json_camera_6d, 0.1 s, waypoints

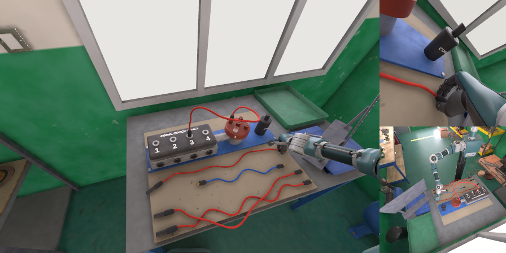R 476 118 773, 21 66 72, 22 -75 63, 15, tips 13 30 125, 24 58 126, 6 61 125, -10 41 66, -21 39 59. Base. Camera 681, 0 -67 -74
{"arm": {"position": [0.476, 0.118, 0.773], "rotation": [-0.952, -0.027, 0.305, 0.221, -0.749, 0.625], "gripper": 0.015, "thumb": [0.013, 0.030, 0.125], "index": [0.024, 0.058, 0.126], "middle": [0.006, 0.061, 0.125], "ring": [-0.010, 0.041, 0.066], "little": [-0.021, 0.039, 0.059]}, "base": [0.000, 0.000, 0.000]}

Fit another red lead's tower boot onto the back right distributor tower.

{"arm": {"position": [0.476, 0.113, 0.766], "rotation": [-0.953, -0.030, 0.300, 0.221, -0.747, 0.627], "gripper": 0.000, "thumb": [0.018, 0.060, 0.113], "index": [0.021, 0.045, 0.120], "middle": [0.005, 0.047, 0.119], "ring": [-0.010, 0.041, 0.062], "little": [-0.021, 0.039, 0.056]}, "base": [0.000, 0.000, 0.000]}
